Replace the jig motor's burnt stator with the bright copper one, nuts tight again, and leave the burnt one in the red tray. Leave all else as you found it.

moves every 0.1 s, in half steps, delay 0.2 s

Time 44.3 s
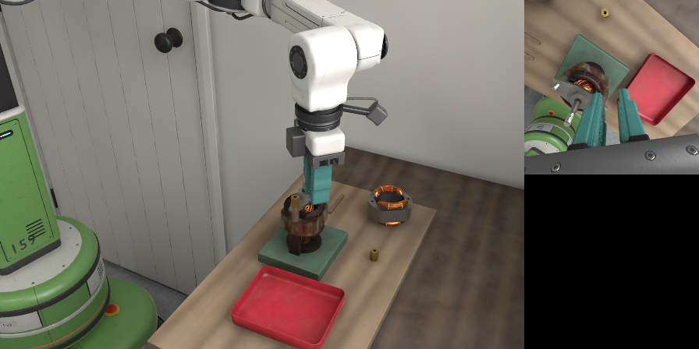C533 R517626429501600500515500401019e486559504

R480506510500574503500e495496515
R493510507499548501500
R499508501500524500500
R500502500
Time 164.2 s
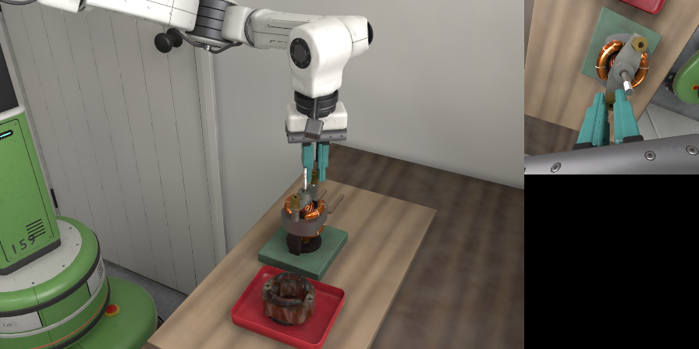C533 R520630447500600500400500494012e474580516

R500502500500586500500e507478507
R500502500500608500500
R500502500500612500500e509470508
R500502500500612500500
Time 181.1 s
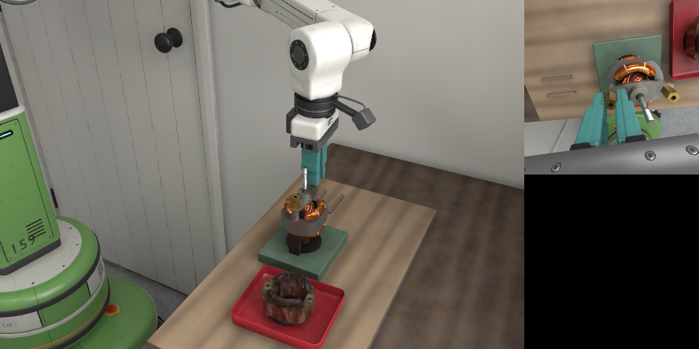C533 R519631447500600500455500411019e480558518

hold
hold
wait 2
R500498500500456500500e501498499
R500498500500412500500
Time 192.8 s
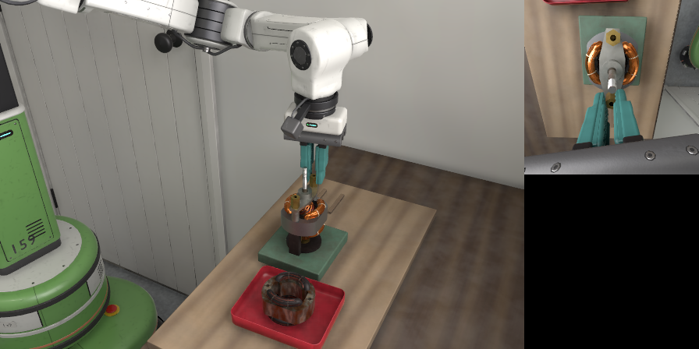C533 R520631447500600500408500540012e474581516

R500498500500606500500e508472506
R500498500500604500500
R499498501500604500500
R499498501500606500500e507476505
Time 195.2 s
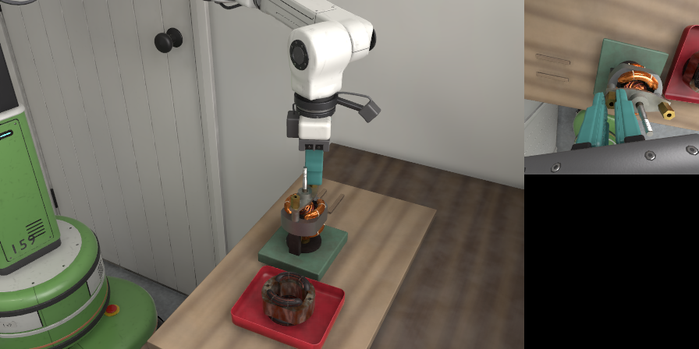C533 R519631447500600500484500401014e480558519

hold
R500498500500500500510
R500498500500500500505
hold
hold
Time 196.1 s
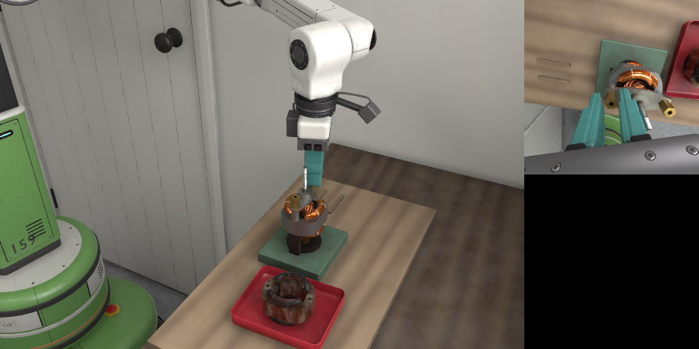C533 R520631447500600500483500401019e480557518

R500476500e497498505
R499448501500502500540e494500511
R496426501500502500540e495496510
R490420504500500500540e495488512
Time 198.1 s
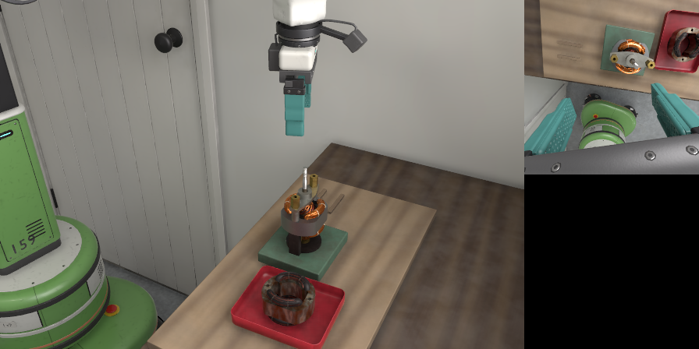C533 R513603451501600500483500402094e477555525

hold
hold
hold
hold
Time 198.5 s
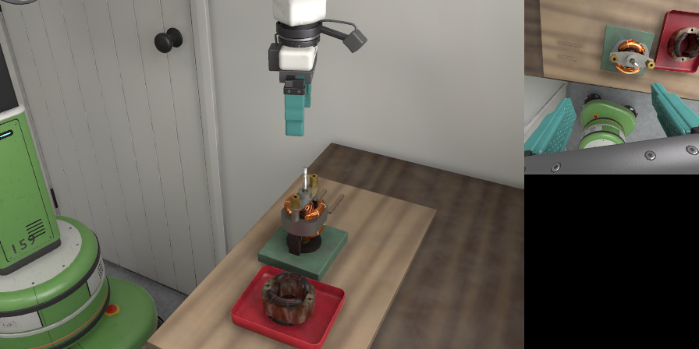C533 R513603451501600500483500402094e477555525

done
